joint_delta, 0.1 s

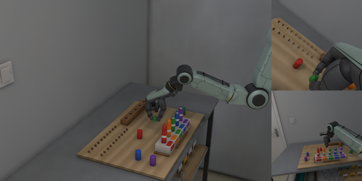R joints -37 8 106 -15 -79 23, 534 294 111, 1 0 -100, 98 20 1, 4, tips 19 38 148, 22 70 150, 8 52 80, -14 49 71. Torso joints 700. Base. Camera -293 1582 899, 54 -74 -39, -81 -59 0

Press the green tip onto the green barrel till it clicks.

R489479587496430491496t501512497i502488496m500500497r500500498 B500500500
